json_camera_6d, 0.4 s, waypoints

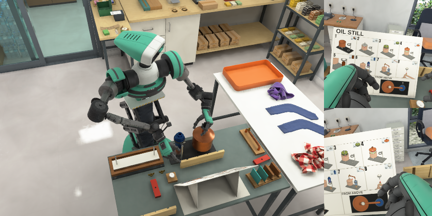R 99 278 1528, 70 49 51, 1 71 -70, 43, tips 15 7 125, 14 86 125, 6 43 74, -10 40 66, -22 39 60. L 222 137 1580, -55 81 21, -57 -55 61, 35, tips 15 -12 124, 15 -81 125, 6 -43 74, -10 -41 63, -22 -40 58. Base. Camera 1466, 1 -71 -71
{"right": {"position": [0.099, 0.278, 1.528], "rotation": [0.709, -0.503, -0.494, 0.013, 0.710, -0.704], "gripper": 0.043, "thumb": [0.015, 0.007, 0.125], "index": [0.014, 0.086, 0.125], "middle": [0.006, 0.043, 0.074], "ring": [-0.010, 0.040, 0.066], "little": [-0.022, 0.039, 0.060]}, "left": {"position": [0.222, 0.137, 1.580], "rotation": [-0.606, -0.212, -0.766, -0.574, -0.550, 0.607], "gripper": 0.035, "thumb": [0.015, -0.012, 0.124], "index": [0.015, -0.081, 0.125], "middle": [0.006, -0.043, 0.074], "ring": [-0.010, -0.041, 0.063], "little": [-0.022, -0.040, 0.058]}, "base": [0.000, 0.000, 0.000]}

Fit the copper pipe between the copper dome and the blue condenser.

{"right": {"position": [0.099, 0.278, 1.528], "rotation": [0.709, -0.503, -0.494, 0.013, 0.710, -0.704], "gripper": 0.043, "thumb": [0.015, 0.007, 0.125], "index": [0.014, 0.086, 0.125], "middle": [0.007, 0.043, 0.073], "ring": [-0.010, 0.040, 0.065], "little": [-0.022, 0.040, 0.059]}, "left": {"position": [0.260, 0.131, 1.565], "rotation": [-0.591, -0.071, -0.803, -0.691, -0.468, 0.551], "gripper": 0.036, "thumb": [0.015, -0.012, 0.124], "index": [0.016, -0.082, 0.125], "middle": [0.006, -0.043, 0.074], "ring": [-0.010, -0.041, 0.065], "little": [-0.021, -0.040, 0.059]}, "base": [0.000, 0.000, 0.000]}
